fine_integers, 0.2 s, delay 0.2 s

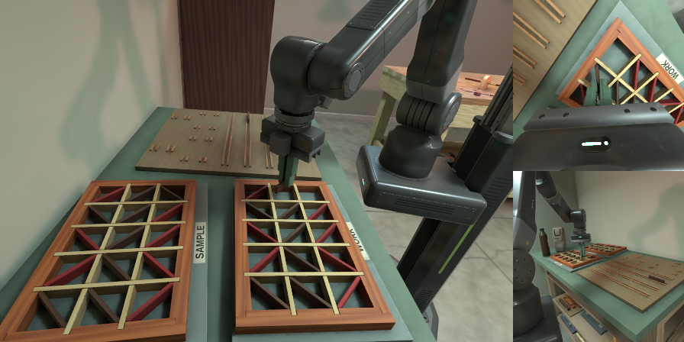R 397 325 66, -4 -7 -100, -87 49 0, 5. Camera 388 796 368, 13 -84 -53, -98 -20 8
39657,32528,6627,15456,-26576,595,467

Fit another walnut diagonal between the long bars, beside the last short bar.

39784,32609,5124,15457,-26577,596,0
